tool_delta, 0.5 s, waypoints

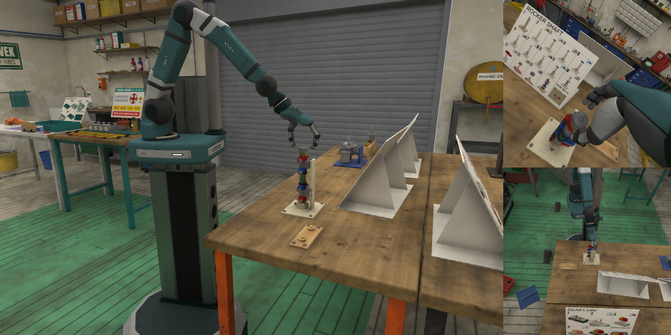R 175 224 1140, 9 98 17, 89 0 -46, 57, tips 15 11 124, 24 83 126, 6 83 125. Base. Camera 471, -1 26 97, 100 2 0

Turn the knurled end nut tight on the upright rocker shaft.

R487484468493519524519t500490500i500509500m500509500 B500500500
